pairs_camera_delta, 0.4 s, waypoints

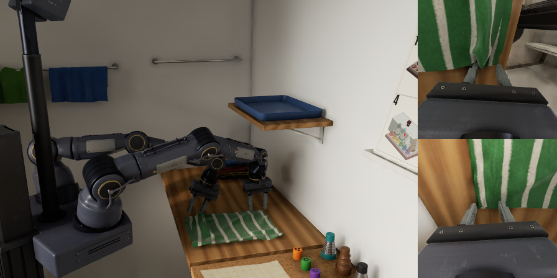R 201 280 1595, 6 96 29, -97 12 -20, 50. L -55 290 1556, -38 91 17, -90 -32 -30, 40. Base. Camera 729, -1 -96 -27

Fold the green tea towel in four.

R: position x=+12 y=-1 z=+2 rotation rx=+0.0 ry=+0.0 rz=-0.1 | L: position x=-8 y=-3 z=-2 rotation rx=-0.1 ry=+0.0 rz=-0.1 | base forward=+0 left=+0 turn_left=+0.0
